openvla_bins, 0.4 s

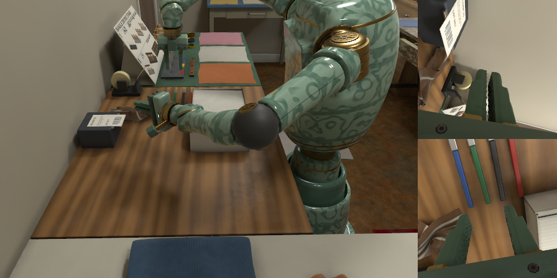R -136 -288 1273, 0 82 57, 100 0 1, 40. L -217 -105 1007, -81 -23 54, -10 -86 -51, 5. Base. Camera 648, 0 -82 -57

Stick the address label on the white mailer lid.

128 128 128 128 128 128 93 126 137 135 128 128 128 26 128 128 128
